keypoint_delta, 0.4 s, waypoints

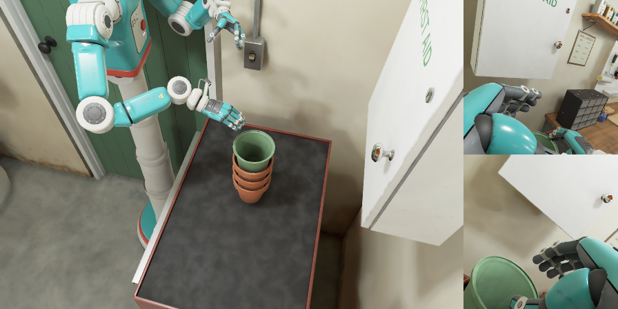R 7 707 634, 55 84 -3, 73 -49 -47, 34, tips 10 9 82, 14 53 83, 3 53 83, -8 53 80, -19 55 72. L -22 558 768, -33 28 -90, -91 14 38, 63, tips 10 8 81, 14 -69 82, 3 -70 83, -8 -70 80, -19 -69 68. Camera 1015, 0 80 60, 100 0 0

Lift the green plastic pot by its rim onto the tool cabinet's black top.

R517555504503498499497502503t500500500i500500500m500500500r500500500 L500500500501500500501500501
